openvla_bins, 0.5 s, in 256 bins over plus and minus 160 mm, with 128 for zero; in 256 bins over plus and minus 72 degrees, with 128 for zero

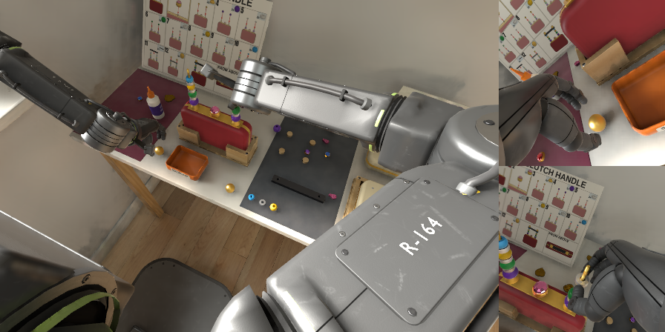R -32 -152 588, -42 29 86, 42 -78 47, 5, tips 15 26 90, 15 50 91, 6 37 58, -8 34 52, -17 33 47. L -261 -60 719, -4 51 86, -25 83 -50, 45, tips 13 -11 104, 20 -68 105, 6 -68 105, -8 -34 55, -18 -33 50. Base. Camera 644, 4 -50 -87

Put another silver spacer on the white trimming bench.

139 123 102 128 128 128 0 128 128 128 128 128 128 128 128 126 128 128 126 127 129 125 128 128 128 128 128 128 143 128 128 128 128 128 128 128 128 128 128 128 128 128 128 128 128 128 128
